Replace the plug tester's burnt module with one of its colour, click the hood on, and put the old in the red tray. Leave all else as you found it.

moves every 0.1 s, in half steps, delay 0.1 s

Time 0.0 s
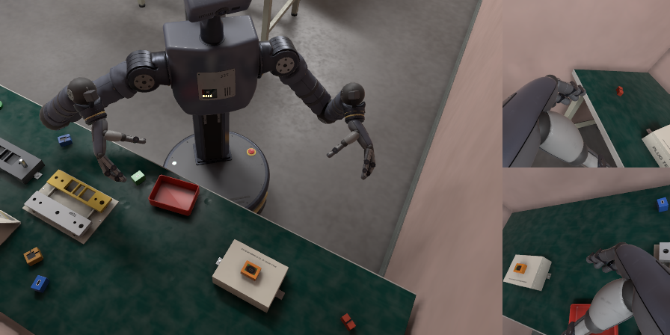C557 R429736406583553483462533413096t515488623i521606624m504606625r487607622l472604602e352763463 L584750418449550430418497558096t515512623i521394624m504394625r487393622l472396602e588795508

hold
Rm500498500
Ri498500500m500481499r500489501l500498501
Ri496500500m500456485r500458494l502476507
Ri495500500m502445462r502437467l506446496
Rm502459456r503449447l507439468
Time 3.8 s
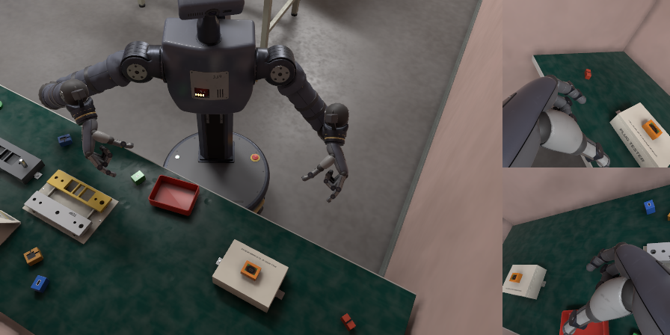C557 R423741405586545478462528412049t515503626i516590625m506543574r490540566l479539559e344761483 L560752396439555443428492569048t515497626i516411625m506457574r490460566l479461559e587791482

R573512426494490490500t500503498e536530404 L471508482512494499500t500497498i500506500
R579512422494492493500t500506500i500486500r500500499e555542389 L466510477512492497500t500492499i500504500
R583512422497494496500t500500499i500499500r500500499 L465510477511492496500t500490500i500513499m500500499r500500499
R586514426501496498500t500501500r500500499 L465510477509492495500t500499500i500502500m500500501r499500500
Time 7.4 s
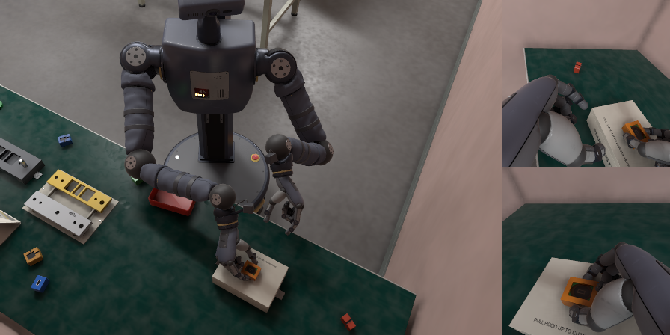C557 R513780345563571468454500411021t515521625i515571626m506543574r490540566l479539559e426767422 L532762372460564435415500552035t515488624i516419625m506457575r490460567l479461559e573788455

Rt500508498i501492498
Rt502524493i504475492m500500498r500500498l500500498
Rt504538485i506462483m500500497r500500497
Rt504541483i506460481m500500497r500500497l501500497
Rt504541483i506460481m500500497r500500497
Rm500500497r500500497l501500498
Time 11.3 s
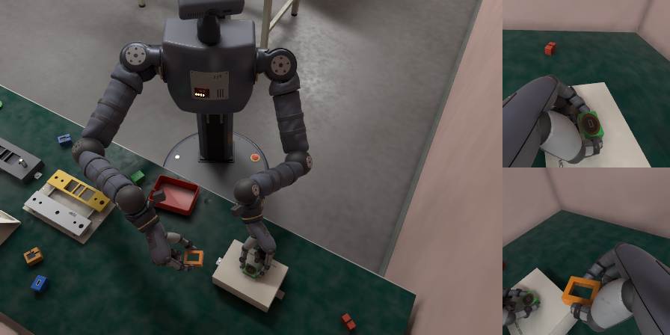C557 R474759345577564498498500400018t515524624i515569625m506545562r490542556l478541551e388760426 L515780346467571437411500546021t515479625i515428626m506457575r490460566l479461559e554786441

Lt502484496i503517496m500500497r500500497l501500497
L500496500t502482496i503518495m500500497r500500497l501500497
L504478500t501481496i502519495m500500497r500500497l501500498
L514460502m500500497r500500497l500500498
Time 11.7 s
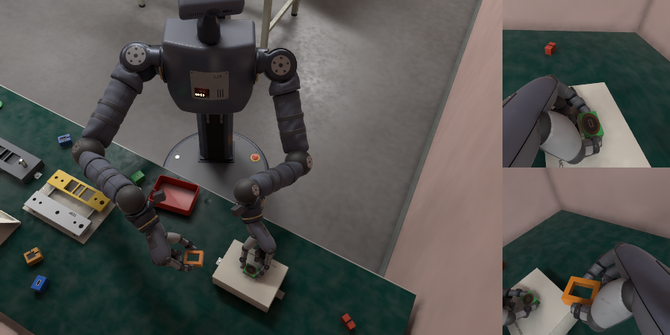C557 R474759345577564498498500400018t515524624i515569625m506545562r490542556l478541551e388760426 L515780346467571437411500546019t515477624i516430625m506457571r490460563l479461556e554785441

L546462506t502481495i502518495m500500497r500500497l500500498
L575478509m500500497r500500497l500500498e553492514
L580496509e560498524
L567508508m500500497r500499497l500499498
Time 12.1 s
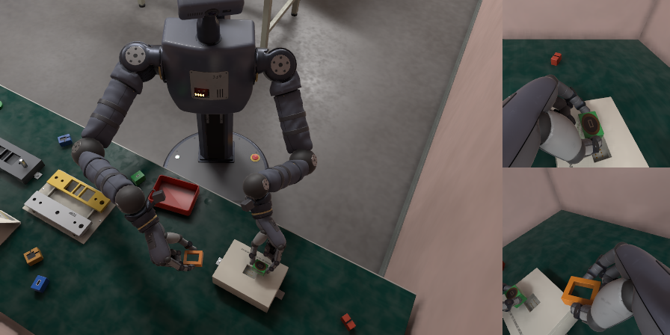C557 R474759345577564498498500400018t515524624i515569625m506545562r490542556l478541551e388760426 L526773347467571437411500546019t515477624i515430625m506457567r490460559l479461554e563784443

L539518505
L518522504
L505516503m500499498r499499499l500499499
hold
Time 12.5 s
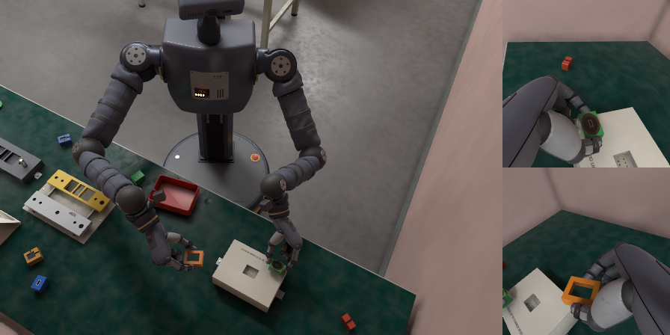C557 R474759345577564498498500400018t515524624i515569625m506545562r490542556l478541551e388760426 L533777348467571437412500547019t515477624i515430625m506457565r490459557l479460552e566786447

hold
Lm500499499r500498499l500499499
Lt501486497i502514497r500499499
Lt500495499i500505499r500501500l501500500
L500502500t500501500i500499500m500501501r500501501l500501501
